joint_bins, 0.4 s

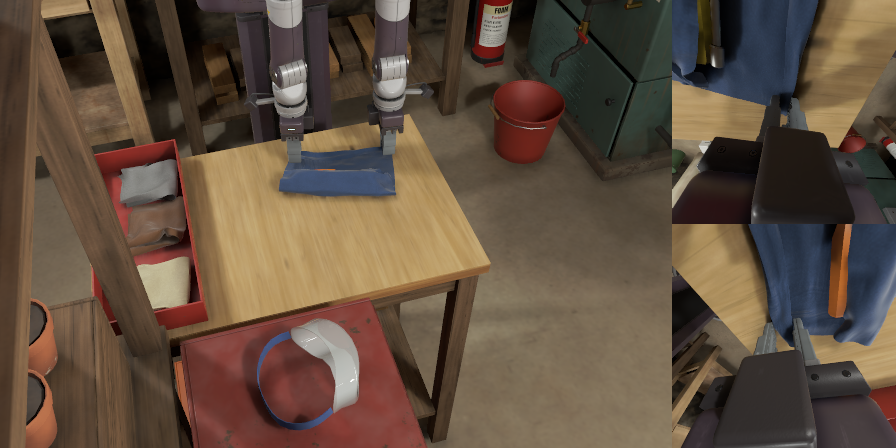R joints -23 68 3 112 8 -3 -64, 364 -65 818, -1 -1 -100, 98 -20 -1, 27. L joints -7 67 6 109 6 -2 -94, 394 147 813, 1 0 -100, -100 9 -1, 14. Torso joints 812. Base. Camera 1555 -219 1874, -66 14 -74, 23 97 -3

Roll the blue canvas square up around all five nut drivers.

126 127 131 129 124 126 134 38 128 129 126 127 131 130 125 31 128 128 128 128
